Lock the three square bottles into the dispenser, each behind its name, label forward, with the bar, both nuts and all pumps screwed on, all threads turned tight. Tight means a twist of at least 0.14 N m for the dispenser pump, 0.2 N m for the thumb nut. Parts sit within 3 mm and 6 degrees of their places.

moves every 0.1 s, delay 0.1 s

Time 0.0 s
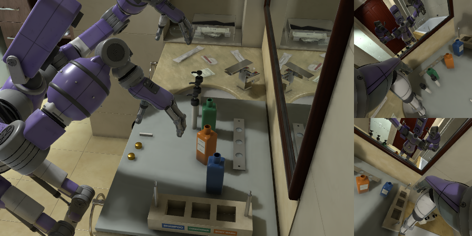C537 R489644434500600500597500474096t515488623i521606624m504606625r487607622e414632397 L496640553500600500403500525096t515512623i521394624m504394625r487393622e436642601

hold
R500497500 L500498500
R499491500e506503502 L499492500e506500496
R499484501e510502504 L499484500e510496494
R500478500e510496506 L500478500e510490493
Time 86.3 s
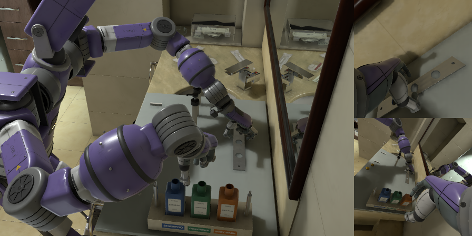C537 R509644391500600500547500588050t515514624i523579625m507579626r490540566e437630359 L558722509500600499401500513030t516484607i516422608m506456574r490460566e485637557

L500504501
L500504501
L500505500
L500506500
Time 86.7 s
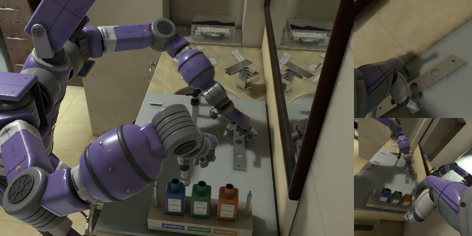C537 R509644392500600500547500588050t515514624i523579625m507579626r490540566e437630359 L558724509500600500401500513030t516484607i516422608m506456574r490460566e485638556

L500507500
L500507500
L500505500
L500505500
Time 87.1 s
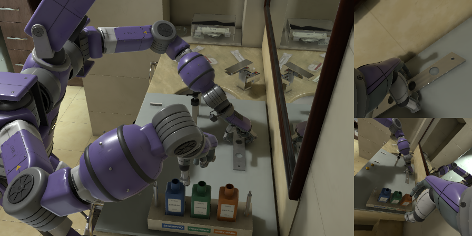C537 R509644391500600500547500588050t515514624i523579625m507579626r490540566e437630359 L558727509500600500401500513030t516484607i516422608m506456574r490460566e485640556

L500506500
L500506500
L500500500
Lt501500500
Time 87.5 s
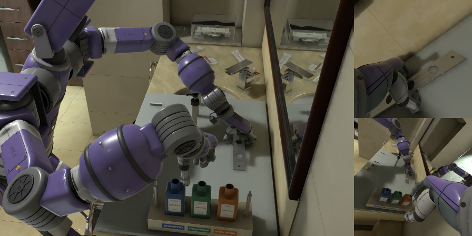C537 R509644391500600500547500588050t515514624i523579625m507579626r490540566e437630359 L558728509500600500401500513030t515484607i516422608m506456574r490460566e485641555

hold
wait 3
Li500501500
Lt501495499i501505500
hold
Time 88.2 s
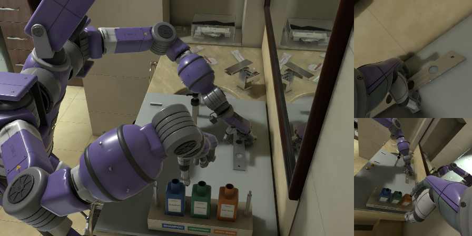C537 R509644391500600500547500588050t515514624i523579625m507579626r490540566e437630359 L558728509500600500401500513028t516483607i516423608m506456574r490460566e485641555

Li500505500
Lt500497500i499500500
Lt500501500i500501499
L500501500t500497499i501506498m500500498r500500499
L500502500t500492498i502511496m500500497r500500497
L500503500t501489498i502513496m500500497
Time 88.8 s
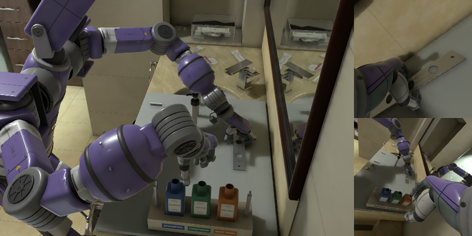C537 R509644391500600500547500588050t515514624i523579625m507579626r490540566e437630359 L558728509500600500401500513023t517480606i517427607m506456573r490460565e485641555

Lm500500497r500500497
Lt501488497m500500497r500500497
Lm500500497
Lm500500497r500500497
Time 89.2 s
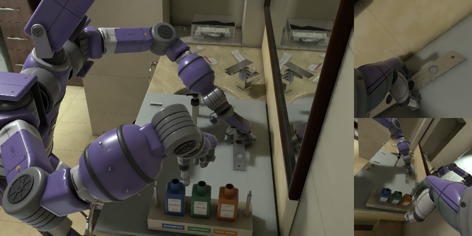C537 R509644391500600500547500588050t515514624i523579625m507579626r490540566e437630359 L558728509500600500401500513023t517479606i517427607m506456569r490460561e485641555

Lm500500497r500499497
hold
Lm500500497r500499498
hold
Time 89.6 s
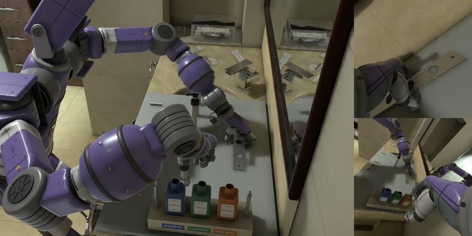C537 R509644391500600500547500588050t515514624i523579625m507579626r490540566e437630359 L558728509500600500401500513023t517479606i517427607m506456566r490459558e485641555

Lm500499498r500499498
hold
L500502500
L500501500
L500500500
L500493500
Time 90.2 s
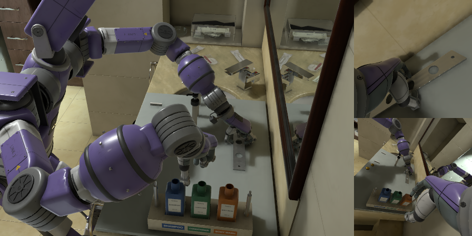C537 R509644391500600500547500588050t515514624i523579625m507579626r490540566e437630359 L558728509500600500401500513023t517479606i517427607m506455564r490458556e485641555

L500483500
L500468500
L500455500e497474510
L500447499e496468509
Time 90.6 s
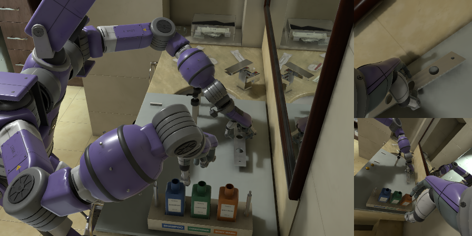C537 R509644392500600500547500588050t515514624i523579625m507579626r490540566e437630359 L558716509501600500401501513023t517480607i517428607m506455564r490458556e484634559

L500445500
L499445499
L498446496
L496452490501502500500e497476501
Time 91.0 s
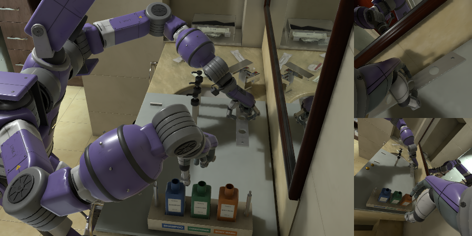C537 R509644392500600500547500588050t515514624i523579625m507579626r490540566e437629359 L557693508501600500401501513023t517480607i517428607m506455563r490458556e481623563

L492462482501504500500e498478496
L489472477500508501500
L488481475500514501500
L488488473500518500500
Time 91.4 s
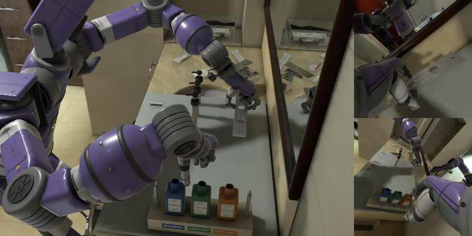C537 R509644391500600500547500588050t515514624i523579625m507579626r490540566e437629359 L553681500500600501403500525023t517480607i517428607m506455563r490458556e481616561

L486492470500519500500
L485496467500519500500
L484497465500519500500e505498489
L483499464500519501500e506499487
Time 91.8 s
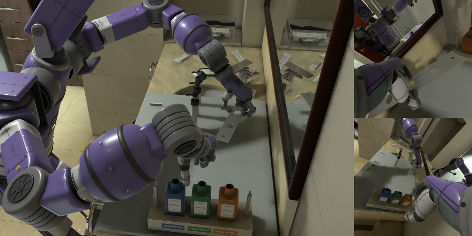C537 R509644391500600500547500588050t515514624i523579625m507579626r490540566e437630359 L547679486501600501414500551023t517480607i517428607m506455563r490458556e483616558

L482499463500518501500e507500485
L482499463499518500500e507501485
L483500464499518500500
L482500463500519500500
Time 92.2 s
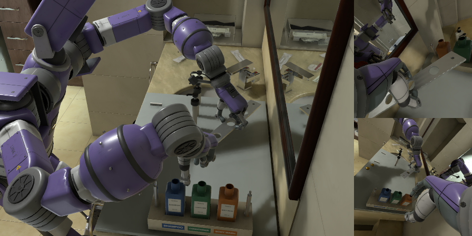C537 R509644392500600500547500588050t515514624i523579625m507579626r490540566e437630359 L540678470500600500431500572023t517480607i517428607m506455563r490458556e486616551

L482500462500519500500
L483499463500519500500
L482500463500519501500e508506475
L483500464499518500500e507505475
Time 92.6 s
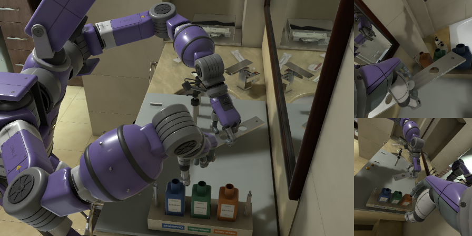C537 R509644392500600500547500588050t515514624i523579625m507579626r490540566e437629359 L532678454500600501454499589023t517480607i517428607m506455563r490458556e489619542

L483500463499519500500
L482500464500519500500
L482499463500518500500
L483501464500518500500
